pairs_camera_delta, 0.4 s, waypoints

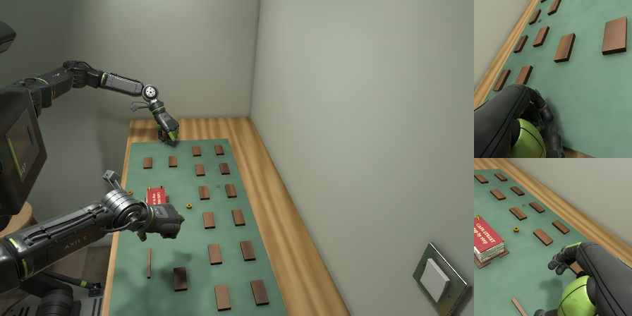R -202 186 876, -26 64 73, 80 -28 53, 60, tips 15 9 124, 24 84 125, 6 85 125, -10 40 66, -21 39 59. L -304 -61 1485, -6 85 53, -78 -37 51, 9, tips 17 -29 106, 18 -64 107, 6 -43 75, -10 -40 66, -21 -39 60. Base. Camera 1587, 6 -84 -53

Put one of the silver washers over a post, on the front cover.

R: position x=+0 y=+0 z=+0 grip=-1 thumb thumb_x=+0 thumb_y=+1 thumb_z=+0 index index_x=+0 index_y=-1 index_z=+0 middle middle_x=+0 middle_y=-1 middle_z=+0 ring ring_x=+0 ring_y=+0 ring_z=-1 little little_x=+0 little_y=+0 little_z=+0 | L: position x=+0 y=+0 z=+0 grip=-8 thumb thumb_x=+0 thumb_y=-5 thumb_z=+1 index index_x=+0 index_y=+7 index_z=+1 middle middle_x=+0 middle_y=-1 middle_z=+0 ring ring_x=+0 ring_y=+0 ring_z=+0 little little_x=+0 little_y=+0 little_z=-1 | base forward=+0 left=+0 turn_left=+0.0
